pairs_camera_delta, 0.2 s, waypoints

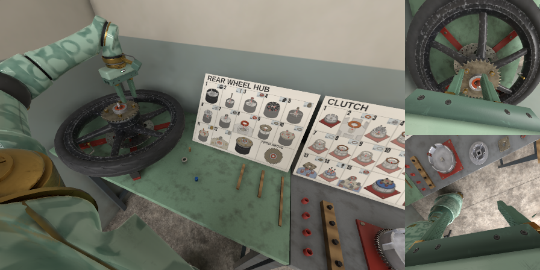R 522 251 16, 0 70 71, 82 40 -40, 110. L -290 -151 600, -1 70 71, -54 59 -60, 38. Base. Head 35 45. Camera 530, 0 -71 -71

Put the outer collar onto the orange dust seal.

R: position x=+0 y=+0 z=+0 rotation rx=-0.5 ry=+0.3 rz=+0.3 | L: position x=+50 y=+38 z=-14 rotation rx=-0.4 ry=+2.0 rz=+2.0 | base forward=+0 left=+0 turn_left=+0.0 | head pan=-0.2 tilt=+0.1
